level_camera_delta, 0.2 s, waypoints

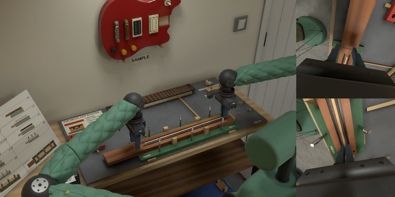R 355 1083 1404, 1 100 1, -44 0 90, 5. L -67 1055 1181, 0 100 0, -44 0 90, 40. Base. Camera 1150, -1 57 82, 100 1 0

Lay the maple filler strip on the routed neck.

R499502500500500500495 L500500500 B500500500
